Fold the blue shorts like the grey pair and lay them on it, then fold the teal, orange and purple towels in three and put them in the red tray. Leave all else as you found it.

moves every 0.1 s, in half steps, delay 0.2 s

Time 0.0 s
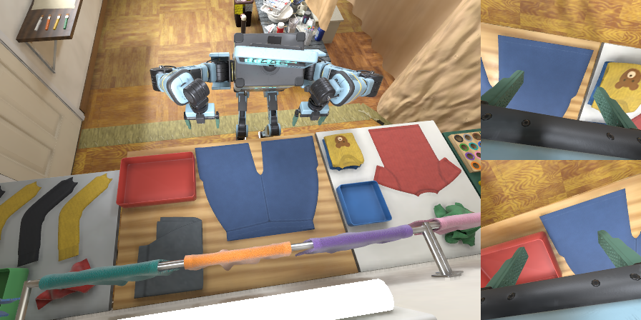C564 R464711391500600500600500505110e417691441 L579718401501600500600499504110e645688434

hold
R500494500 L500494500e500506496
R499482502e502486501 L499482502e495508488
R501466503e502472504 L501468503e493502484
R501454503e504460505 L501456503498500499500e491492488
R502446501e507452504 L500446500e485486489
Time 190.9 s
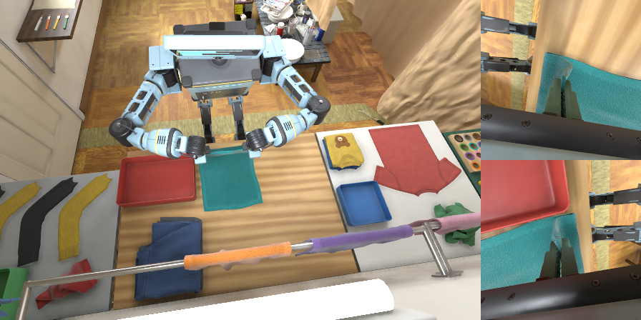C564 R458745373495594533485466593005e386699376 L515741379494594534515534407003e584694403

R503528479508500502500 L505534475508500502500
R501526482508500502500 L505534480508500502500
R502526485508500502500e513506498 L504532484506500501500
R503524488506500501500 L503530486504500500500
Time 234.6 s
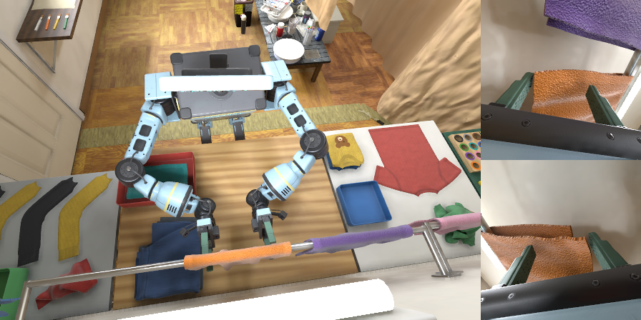C564 R477697254515455412508589456084e401699332 L527696263514455412492411545083e573688357

R499500502499500502494 L500500500500500500495
hold
hold
hold
R499500502500500500490 L501500503500500500493
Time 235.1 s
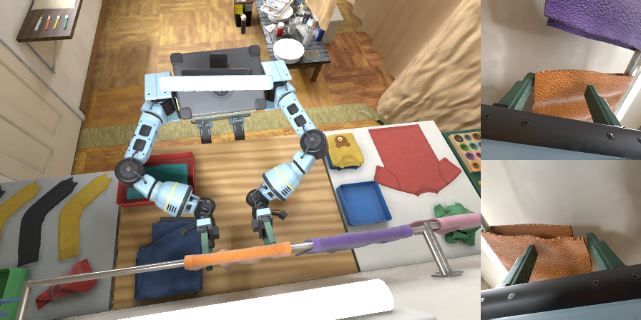C564 R477697254515455412507589455078e400699332 L527696263514455412492411545078e573688357

R500502504500500500490 L500502504
R500504504500500500493 L499504506500500500492
R500506504 L499506506
R498506503501500498494 L500506504500500500490
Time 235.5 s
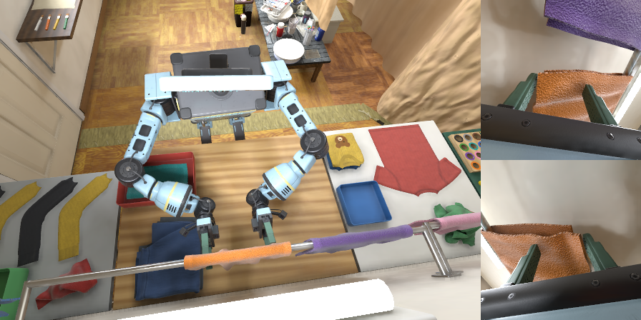C564 R477697255515455412507589455062e400699332 L527696264514455412492411545065e574688357

R498506503 L499506502500500500490
R499504502500500500491 L499504502500500500490
R501504503 L499504502500500500490
R501504503500500500491 L499504502500500500490
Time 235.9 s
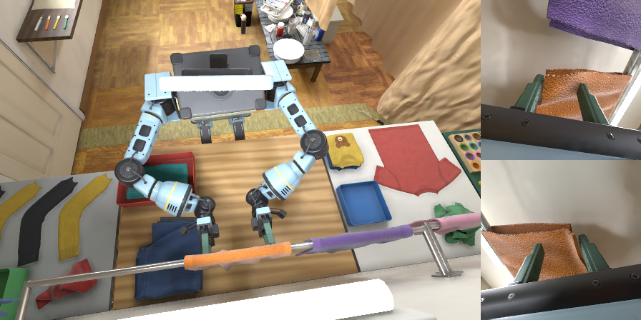C564 R477698256515455412508589456048e400700332 L527697264515455412492411545047e574689357

R500506500 L499506502500500500490
R500504500500500500491 L500506500500500500490
R501504498 L501504498
R501504498500500500492 L501504498500500500494
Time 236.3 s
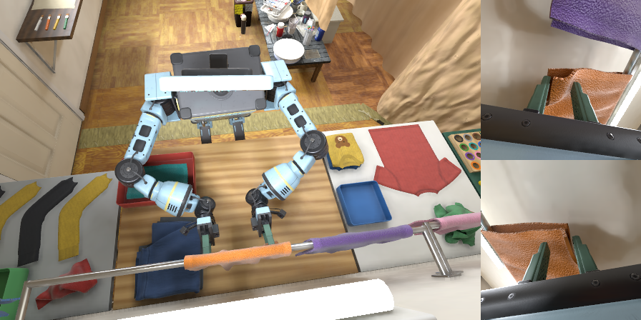C564 R477699256515455412508589456030e400701332 L527698265515455412492411544027e574689357

R500506496 L499506497
R500506496500500500494 L500506496500500500494
R502504497 L500504496
R502504497500500500486 L500504496500500500493
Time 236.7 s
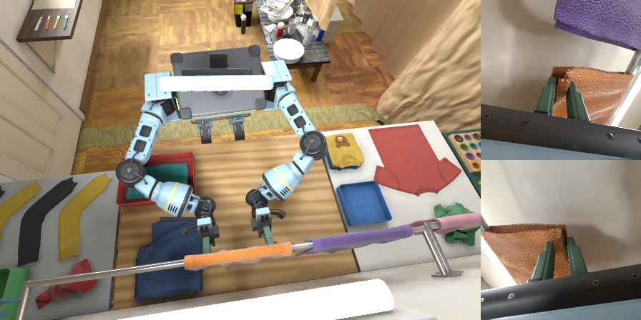C564 R477700255515455412508589456014e400701332 L527699264515455412492411544014e574690357

R500506496 L500506496500500500493
R499508497 L502506497500500500495
L501504498500500500495
L500502500500500500495
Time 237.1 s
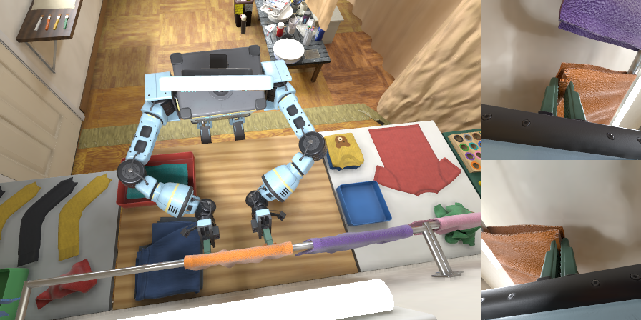C564 R477701255515455412508589455003e401702332 L527700263515455412492411545011e573691356

hold
hold
hold
hold
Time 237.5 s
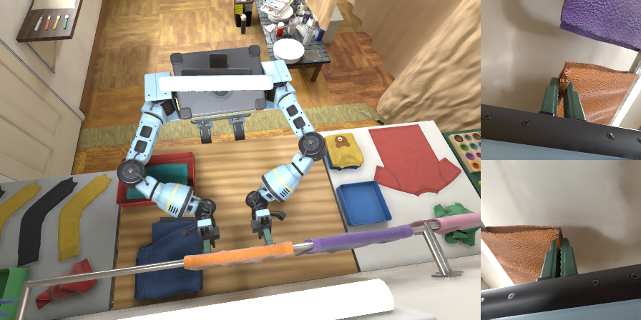C564 R477702255515455412508589455003e401702332 L527701263515455412492411545010e573691356

hold
hold
hold
hold
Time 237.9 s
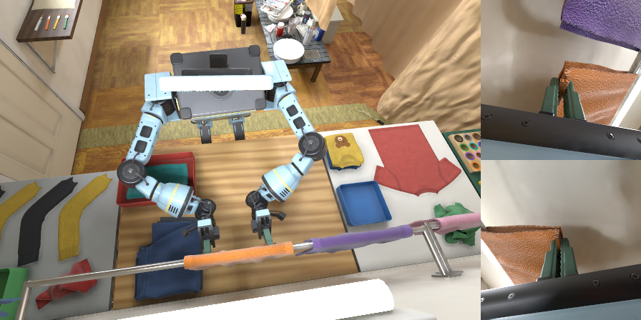C564 R477702255515455412508589455003e401702332 L527701263515455412492411545010e573691356

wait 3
Le504514500
Le514536503
Le522548510
Le519550511
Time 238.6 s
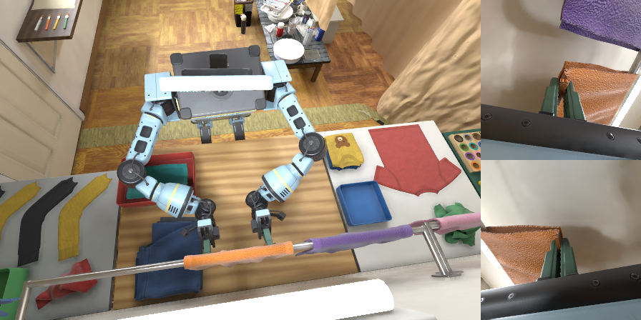C564 R477702255515455412508589456003e401702332 L527701263515455412492411544010e573692356

Le516552512
Le514556512
Le509552512
Le505552512
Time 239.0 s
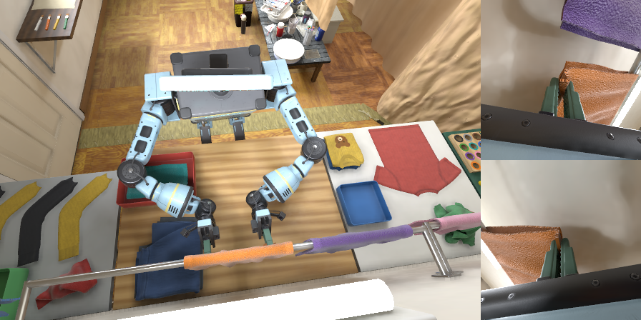C564 R477702255515455412508589456003e401702332 L527701263515455412492411544010e577703358

Le502554513
Le499554513
Le495552513
R501498503 L498500503e495544513
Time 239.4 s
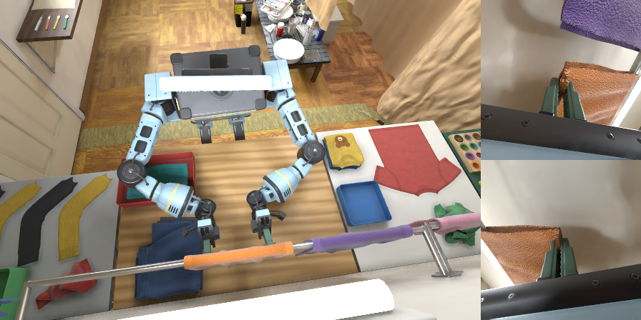C564 R477702255515455412508589456003e401702332 L527701263515455412493411544010e578715361

R497496512502500501500 L497498514502502501500e503524511
R496492523504500500500 L493492524504502500500
R493488535506500501500e479482504 L495486532506500501500
R493482544508500502500 L493484540509500501500
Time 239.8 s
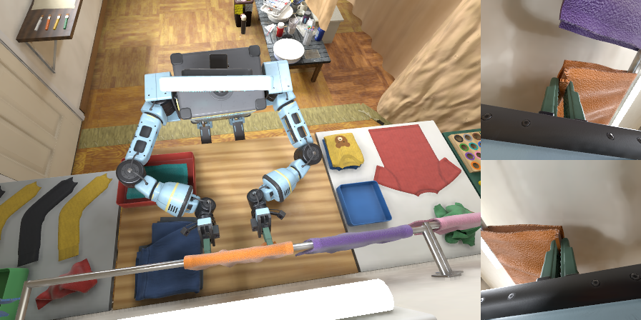C564 R477701256515456412507590456003e400702332 L527700265515456411493410544010e578723364

R493476549510500503500 L493476549509500501500
R491468552511500502500 L492468553511500502500
R491458552511500502500e474468508 L491458552511500502500
R489450551512500503500e473460510 L493452549512498503500
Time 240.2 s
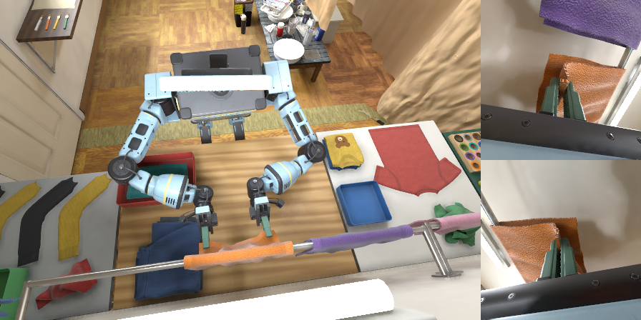C564 R475697266516462409506592462003e395698333 L526696274515462409494408538010e582722366

R488440549512500503500e472456512 L495442548512498503500
R489432544512500500500e477454512 L496436546511500502500
R491428539512500500500 L498430540511500502500
R491426532511502502500 L500426532510500503500e502452489
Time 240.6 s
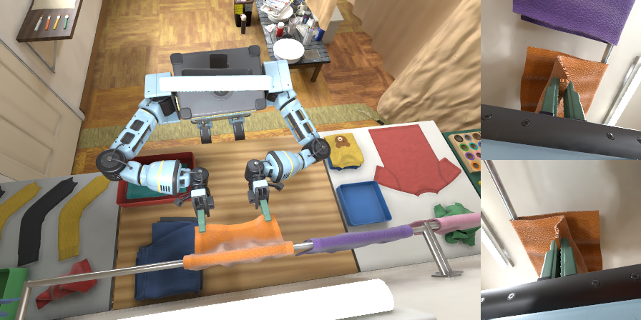C564 R473685277516470406505596471003e388690335 L524685285516471406495404529010e585718366

R493426524511500502500 L498428524510500503500e496448486
R495424518511500502500 L498426520511500502500
R496424516511500502500 L498424515509500501500
R495420513508500502500e493450517 L499420513508500502500
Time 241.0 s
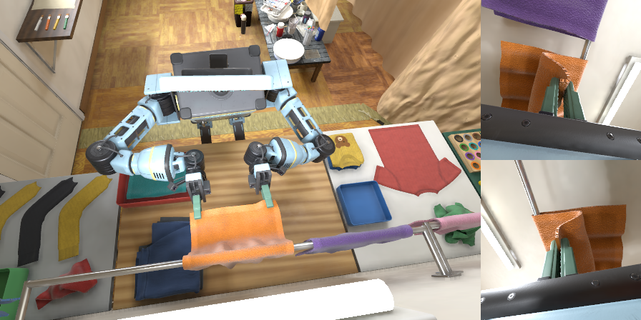C564 R471669283516478404504598479003e385680338 L524669292516478404496402521010e586708364

R496420511508500502500e497450517 L500420512508500502500
R497420510509500501500e502450517 L501418510506500501500
R499418506509500501500 L500418507506500501500
R498418503508500502500 L501418505508500502500
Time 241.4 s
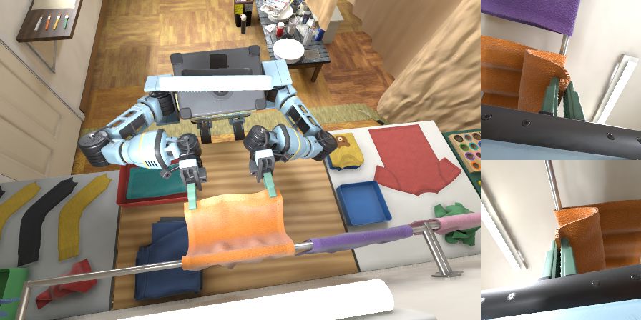C564 R470652286516485403502599485003e384670341 L524652294516485403497401515010e583697361

R496420502509500501500 L502420501510500503500
R499420502509500501500e518472505 L502420501511500502500
R500420500509500501500e522478501 L503422499509500501500
R499424497511500502500e530482496 L503424499509500501500
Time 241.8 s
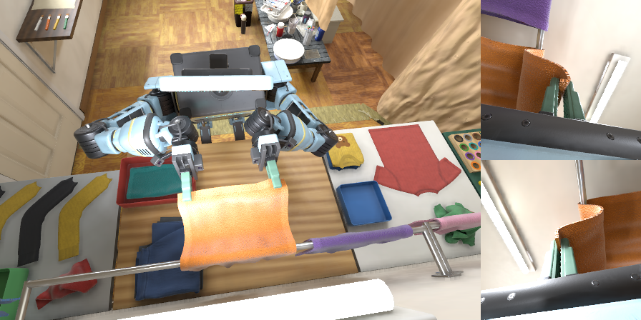C564 R470635286516491402502600492003e386661344 L524635295516492402499400508010e579685360

R498430496510500503500e530484496 L502428497508500502500
R498438496508500502500e530478501 L502436497508500502500
R499446497506500501500e529486498 L502448497508500502500
R499456497504500500500e528490495 L502456497506500501500
